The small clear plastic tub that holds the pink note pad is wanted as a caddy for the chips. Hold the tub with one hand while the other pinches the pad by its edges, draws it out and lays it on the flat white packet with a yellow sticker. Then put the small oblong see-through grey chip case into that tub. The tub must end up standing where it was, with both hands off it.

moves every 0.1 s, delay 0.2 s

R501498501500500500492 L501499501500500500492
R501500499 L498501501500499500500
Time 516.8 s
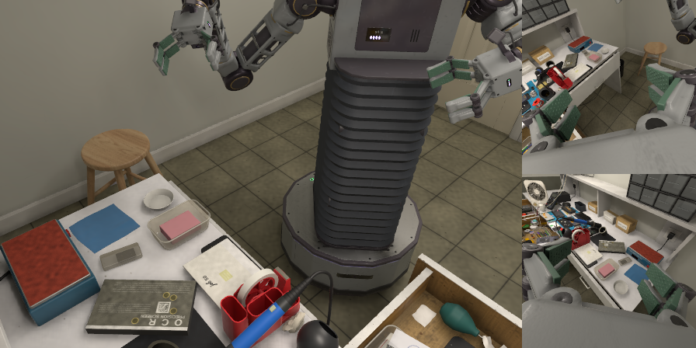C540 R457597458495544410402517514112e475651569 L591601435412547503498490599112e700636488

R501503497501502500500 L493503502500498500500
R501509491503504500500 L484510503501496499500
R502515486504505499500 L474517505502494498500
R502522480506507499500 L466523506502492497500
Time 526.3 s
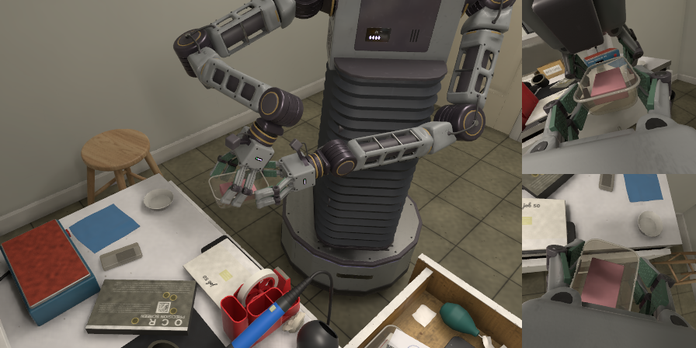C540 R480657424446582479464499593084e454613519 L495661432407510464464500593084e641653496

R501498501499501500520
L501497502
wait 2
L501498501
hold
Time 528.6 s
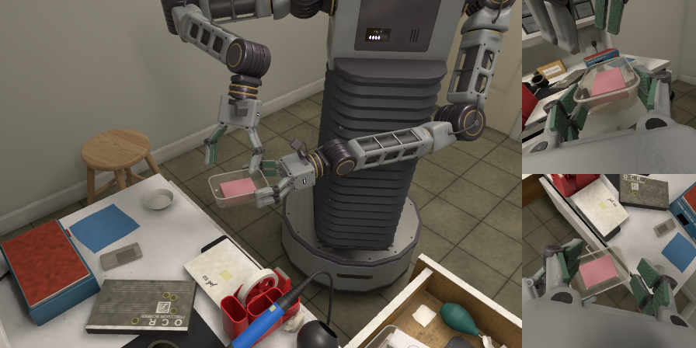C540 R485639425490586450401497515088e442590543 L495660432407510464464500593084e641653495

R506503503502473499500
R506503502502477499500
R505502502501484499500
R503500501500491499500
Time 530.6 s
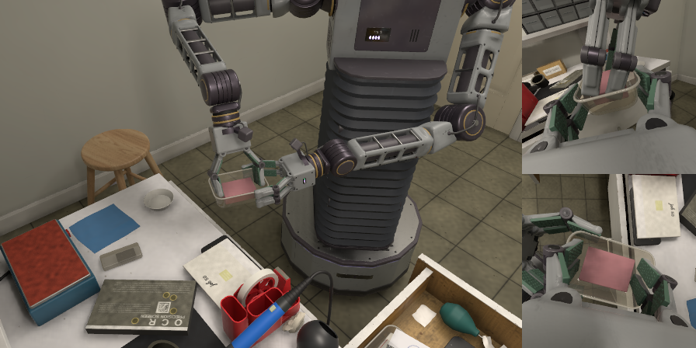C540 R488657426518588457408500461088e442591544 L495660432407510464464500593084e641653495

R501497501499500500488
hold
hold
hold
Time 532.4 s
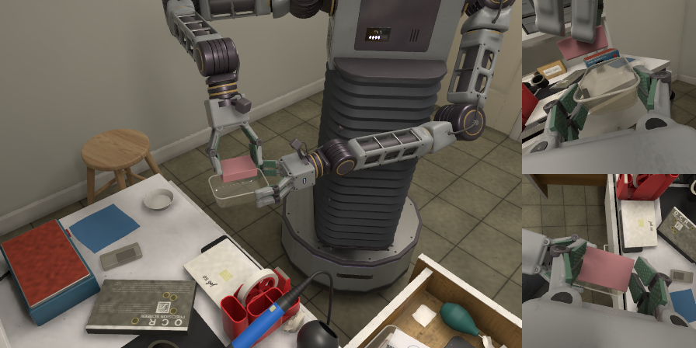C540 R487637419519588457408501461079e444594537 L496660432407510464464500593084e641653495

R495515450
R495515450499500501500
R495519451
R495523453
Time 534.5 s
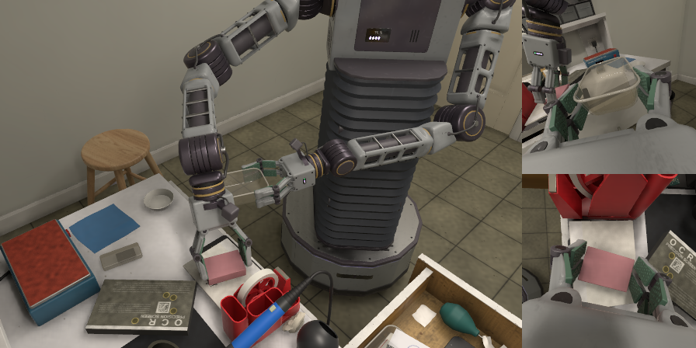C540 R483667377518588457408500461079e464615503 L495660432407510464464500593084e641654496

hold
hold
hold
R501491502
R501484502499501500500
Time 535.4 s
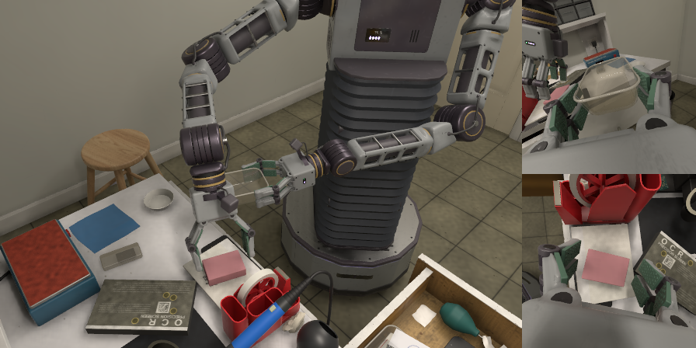C540 R483660377515588455405500468093e463614504 L495660432407510464464500593084e641654496

R502474522498527501500
R502479529498528501511
R502485535498528501500
R503488539498528501500
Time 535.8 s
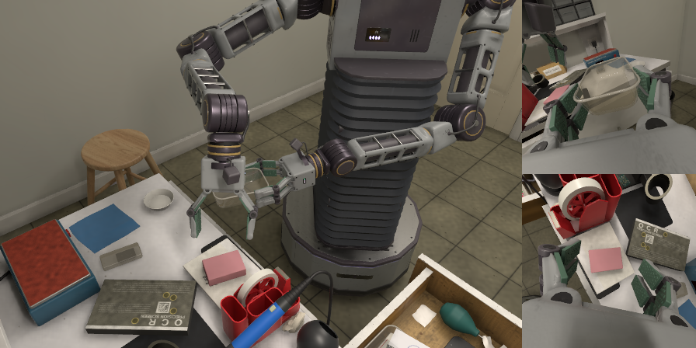C540 R483647386493586450401498511094e457610510 L495660432407510464464500593084e641653496

R503489542499528501500
R504490542499528501500
R503490542499528501500
R503491543499528501500
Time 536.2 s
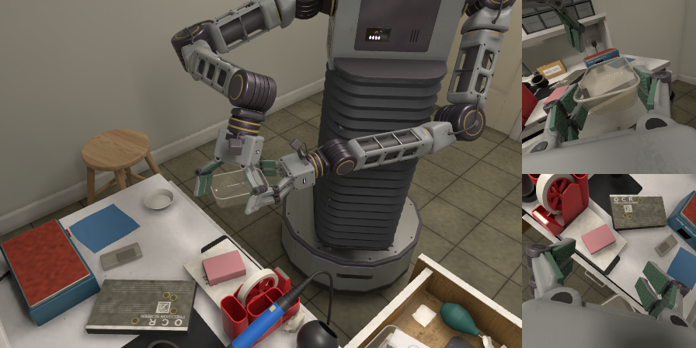C540 R483642402472584454413498549104e453609517 L495660432407510464464500593084e641653495

R504492543499528502500
R506496542499528502500
R507503534499527501500
R507508524499524501500e505502489
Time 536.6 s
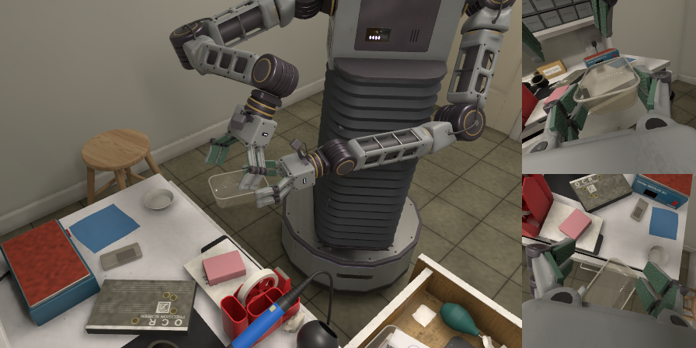C540 R484640420455583466439499579104e452609520 L495660432407510464464500593084e641653495

R506510513500518501500e505499487
R504507506500512501500e504499489
R503503503
hold
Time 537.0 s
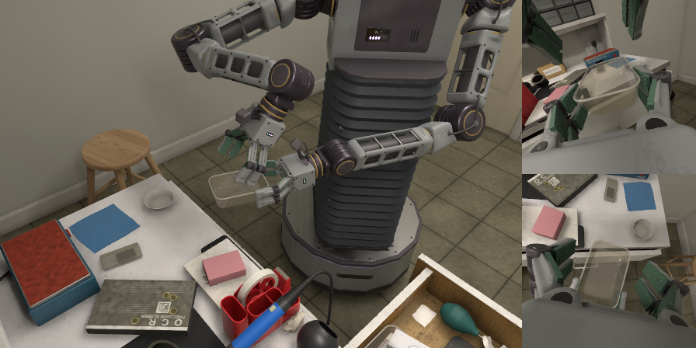C540 R486643426446582478463500593104e454609516 L495660432407510464464500593084e641654495

hold
hold
R496505499e499496500
R491512497e497493502
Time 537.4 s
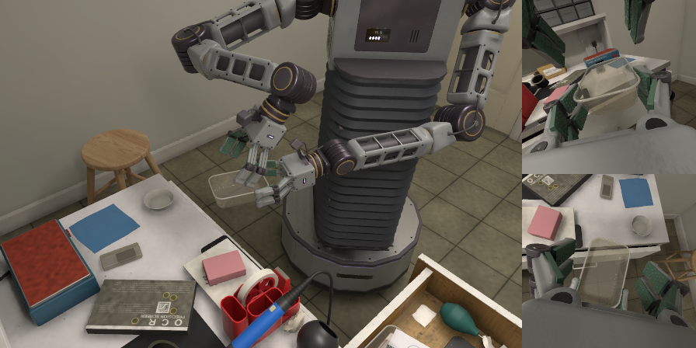C540 R486644427446582479464500593104e454609516 L495660432407510464464500593084e641654496

R487519496e497496504
R487523496e499501504
R491523498500500499500
R495517499
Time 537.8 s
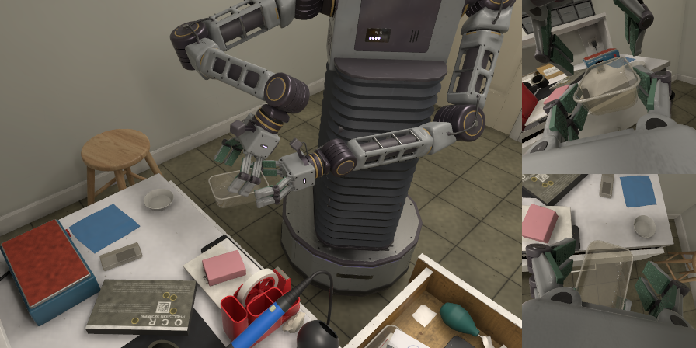C540 R481652425446582479464500593104e453608517 L495660432407510464464500593084e641654496

R498509500
hold
R501498501
R502498501500500500478
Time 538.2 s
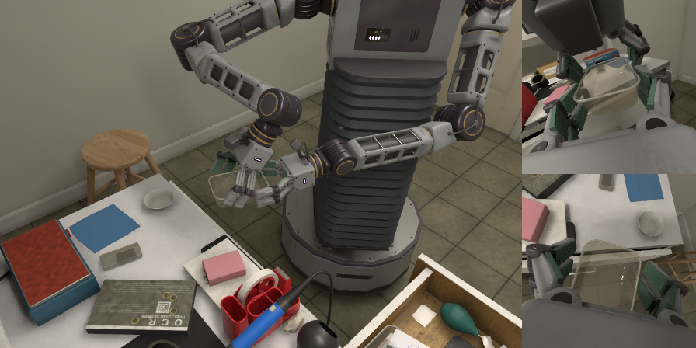C540 R480657424447582479464500593104e453608518 L495660432407510464464500593084e641654495

R501498501
hold
hold
R501498501500500500497
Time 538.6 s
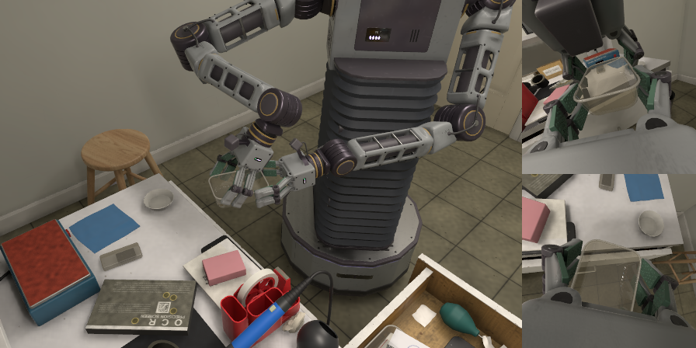C540 R480657424447582480464500593084e453608518 L495661432407510464464500593084e641654496

hold
hold
L501498502500501500520
hold
hold
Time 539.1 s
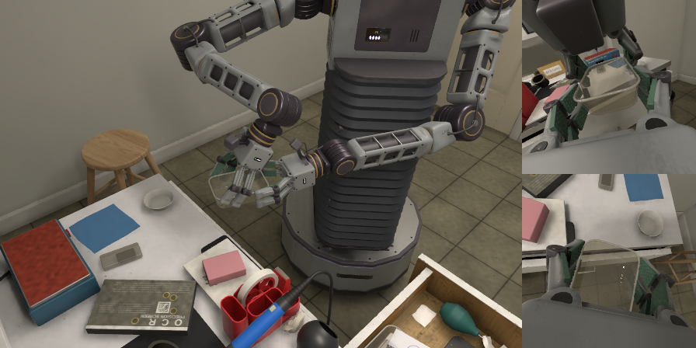C540 R480657424447582480464500593084e453608518 L495660432407510464464500593084e641654496

hold
hold
hold
hold
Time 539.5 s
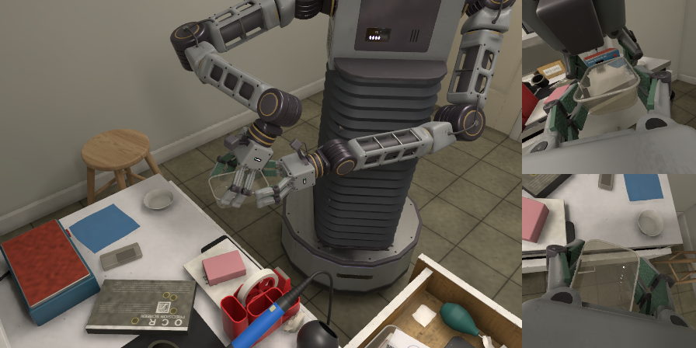C540 R480657424447582480464500593084e453608518 L495661432407511464464500593088e641654495

hold
R498498500 L505497502
R493498498 L512496504
R483497493499498501500 L523493509
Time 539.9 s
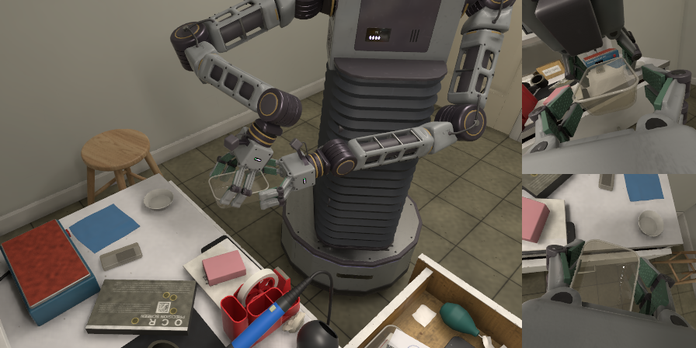C540 R479657424447582480464500593084e452608518 L496660432407511465464500593104e642653495

R472497486499495500500 L536489514
R464497481500491500500 L545484517501500497500e539514514
R461497477500487500500 L547477517502500493500e538509511
R460498474500484500500 L545472517503500491500e533504506
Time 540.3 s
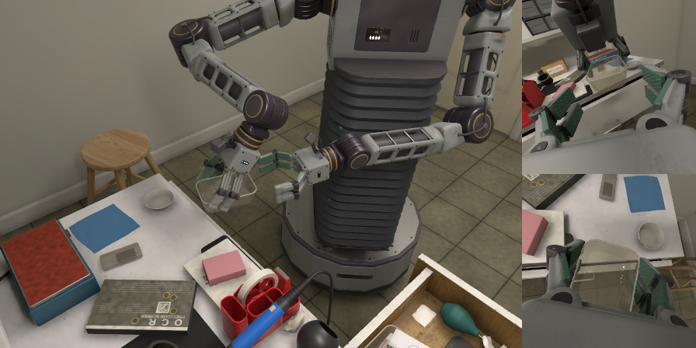C540 R469657418448582476458500591084e451606521 L509657437407512464464500593104e654659501

R459499473499482500500 L543471517504500490500
R462506476499484500500 L537474514503500491500
R471518482499488500500 L527480510502500493500
R483526489499493500500 L515488506
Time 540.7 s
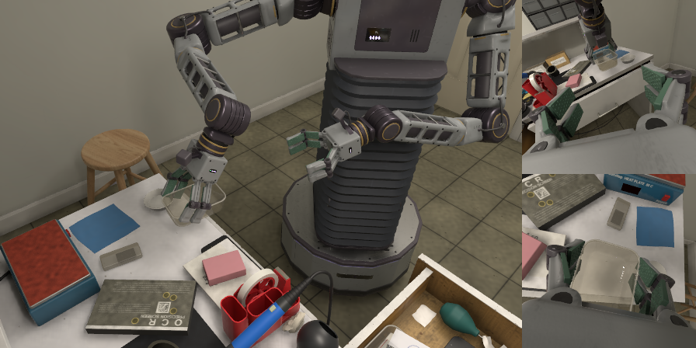C540 R452658407455582465438500579084e449604523 L527646444410526465464500593104e667660504

R493524495 L507494503
R499516499 L502497502500501500500
R502511501 L501499501
R502506501500499500500
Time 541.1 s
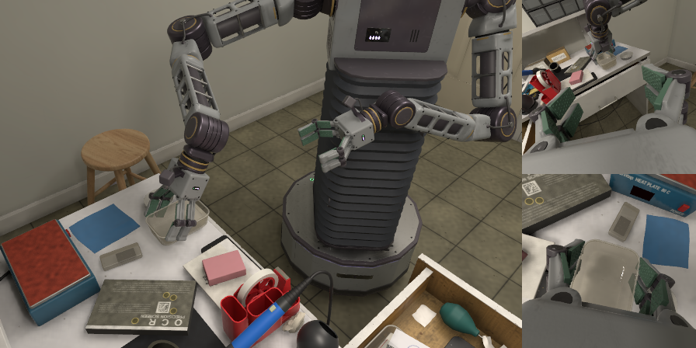C540 R447668403457582462433500575084e450606523 L531643446411530466464500593104e669660504

hold
R501499502500500500520
hold
hold
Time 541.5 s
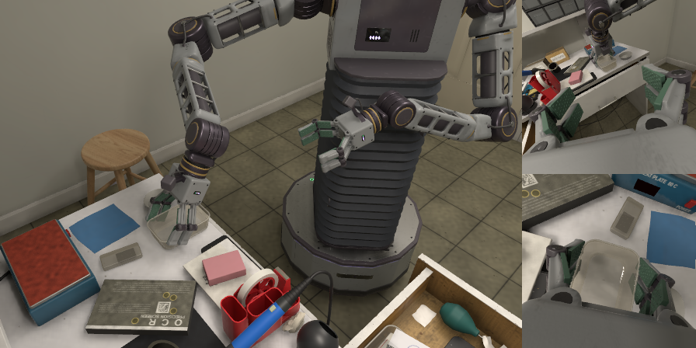C540 R447670403458582461433500574086e450607523 L531643446411530466464500593104e670660503

hold
hold
hold
R501492500
R500484500
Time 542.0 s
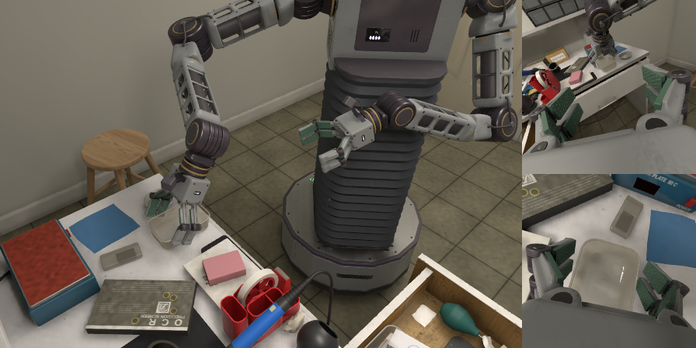C540 R447670403458582462433500574104e450607523 L531643446411530466464500593104e670660503

R498471499
R493462496499502501500
R480463488498507503500
R469473480498511504460
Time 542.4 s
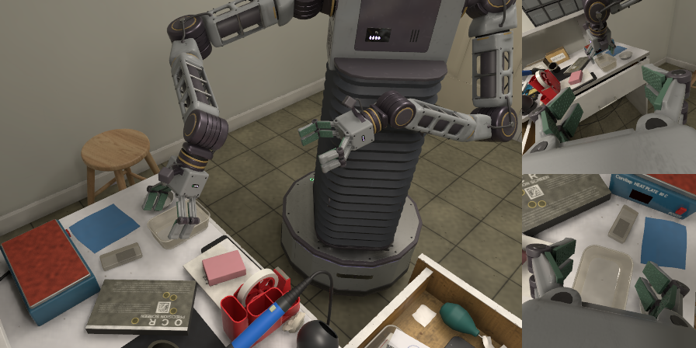C540 R446660402457582462434500575104e449604523 L530643446411530466464500593104e670660503

R463486476498513504460
R464495477497512504460
R473501484497508504466
R484501491498505503500 L501498502500500500500
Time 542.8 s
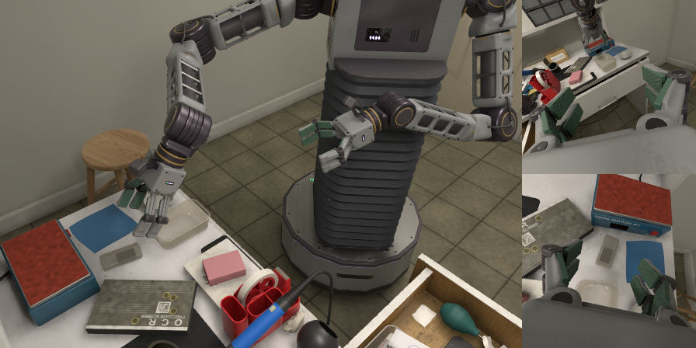C540 R432654393447578467447500585070e454606513 L530644445411530466464500593104e669660503

R493500496
hold
R501498501
hold
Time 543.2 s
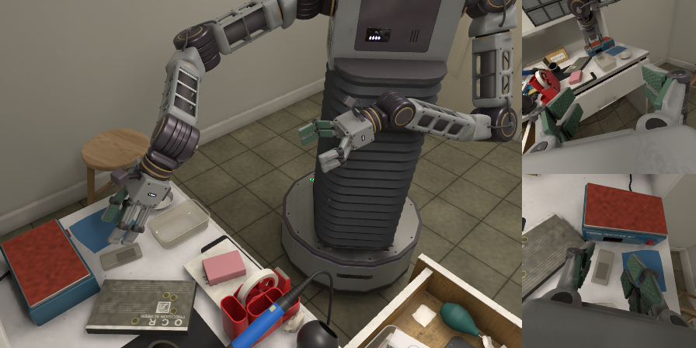C540 R427655390444577469451500587056e457607509 L530643446411530466464500593104e669660503

hold
hold
R499503500
R498509498
R495518497
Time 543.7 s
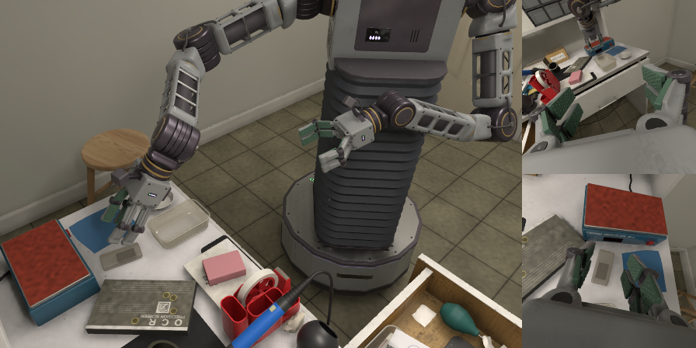C540 R427655390444577469451500587056e457607509 L531643446411530466464500593104e669660503

R494523495
R494522497
R496516498
R497510499
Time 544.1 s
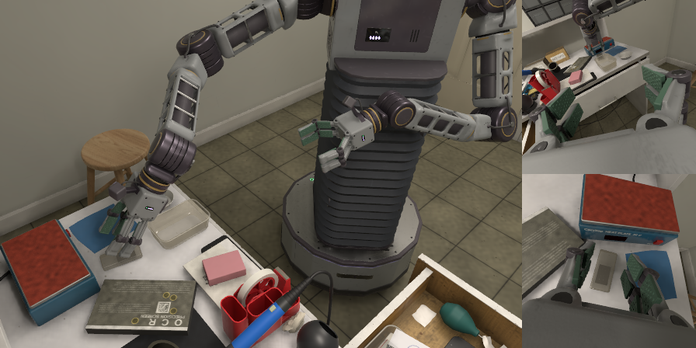C540 R425665388444577469451500587056e459610507 L530644446411530466464500593104e669660503

R498508499
R500504500
hold
hold
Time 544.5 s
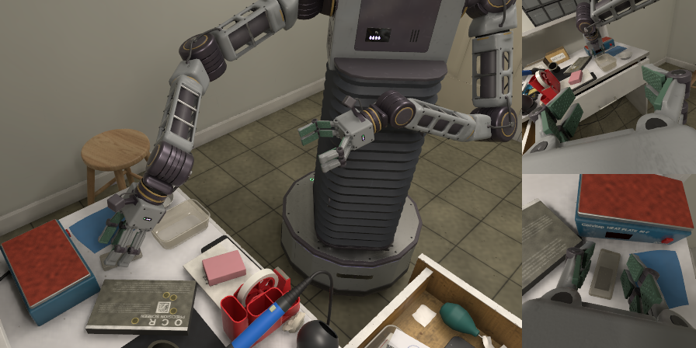C540 R423669387444577469451500587056e461612505 L530643446411530466464500593104e669660503

R501497502500500500481
hold
hold
hold
R501498500500500500496
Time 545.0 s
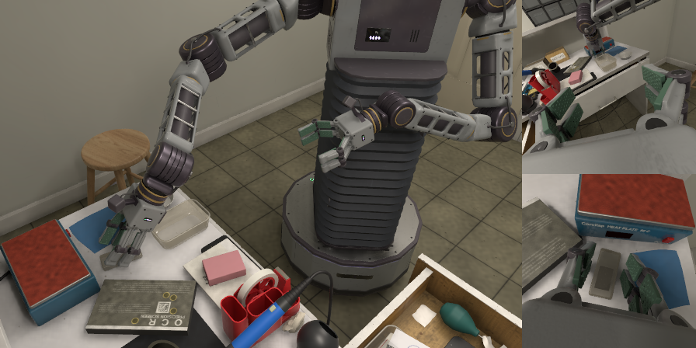C540 R423669387444577469451500587040e461612506 L530643446411530466464500593104e669660503

hold
R501498501
hold
hold
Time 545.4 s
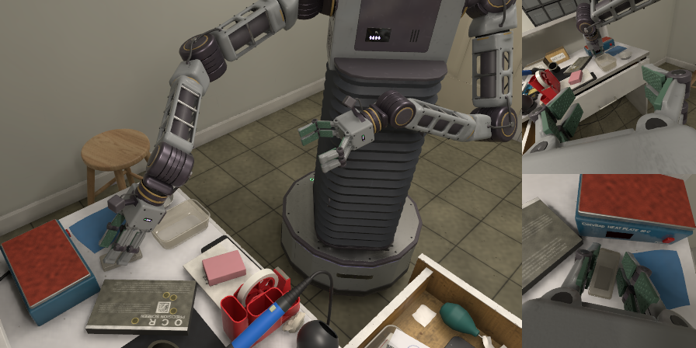C540 R423669387444577469451500587039e461612505 L530643446411530466464500593104e669660503

R501492501
R501485501e499493498
R501473501499498500500
R502463502499496500500
R509459507500494500500
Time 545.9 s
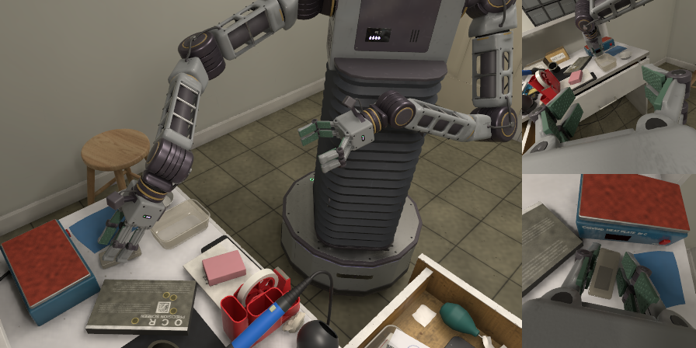C540 R424664387444577468450500587039e459609506 L530643446411530466464500593104e669660503

R520462513501493500500
R531475521500493500500
R539489527500493500500
R542498530501494500500
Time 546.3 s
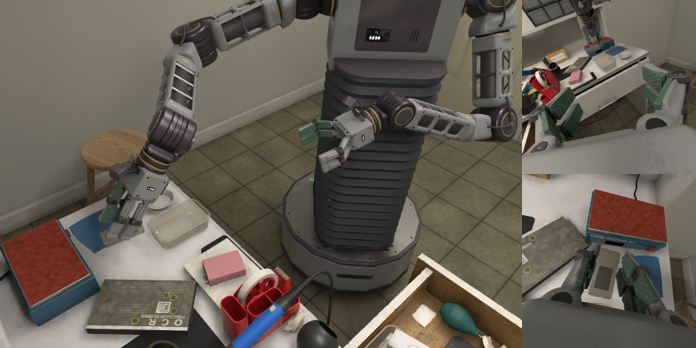C540 R430650392447576462442500582039e453604515 L530643446411530466464500593104e669660503

R542501529501494499500
R539506527501494499500
R534510523501495499500
R522513515
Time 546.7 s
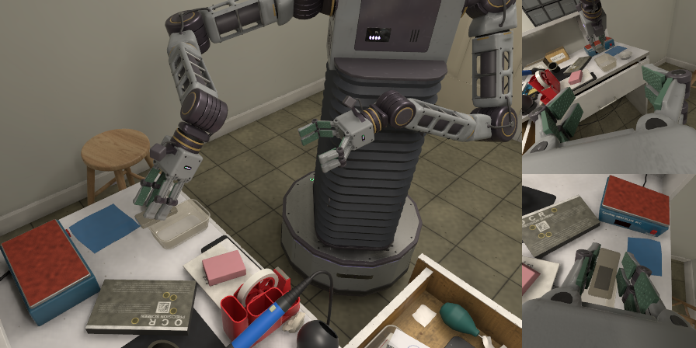C540 R447650404451576458435500576039e448601526 L531643446411530466464500593104e669660503

R510512507500499500500
R504507502
R502502501
hold
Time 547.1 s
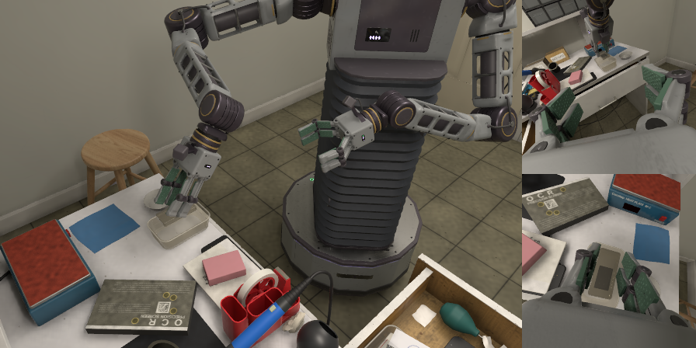C540 R452655408452576457433500574039e447601528 L530643446411530466464500593104e669660503

hold
R501504502
R501510502
R501516502500501500500
R501517501
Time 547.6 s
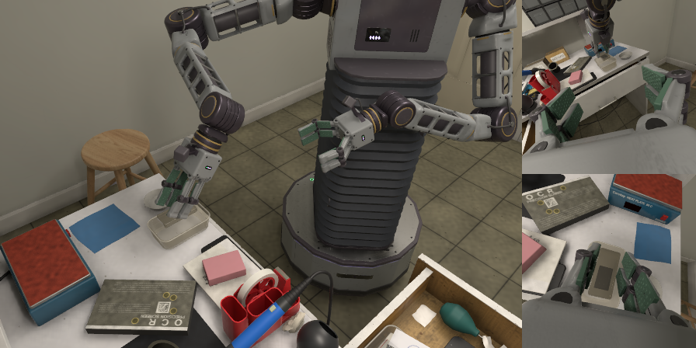C540 R452657408452577457433500574039e447602528 L530643446411530466464500593104e669660503

R501517501
R501515501
R501512501
R501507501
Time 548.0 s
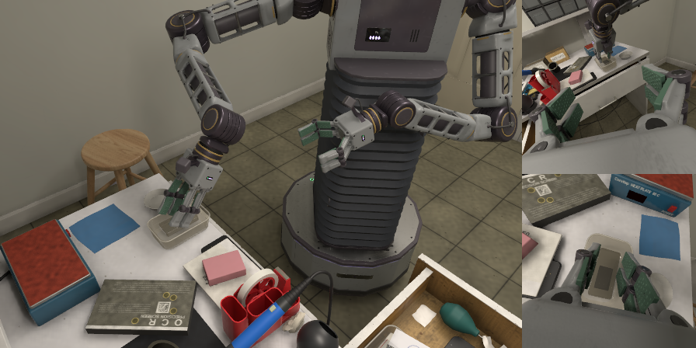C540 R452665408452577457434500575039e448605527 L530643446411530466464500593104e669660503

R501503501
R501500501500500500510
R501500501500500500503
hold
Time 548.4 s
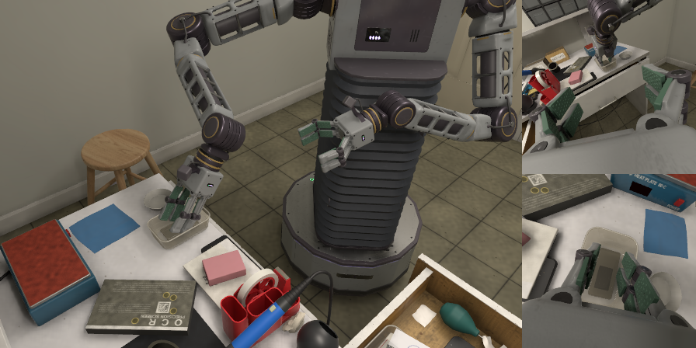C540 R452668408452577457434500575039e448605527 L531643446411530466464500593104e669660503

hold
hold
hold
hold
R502491502
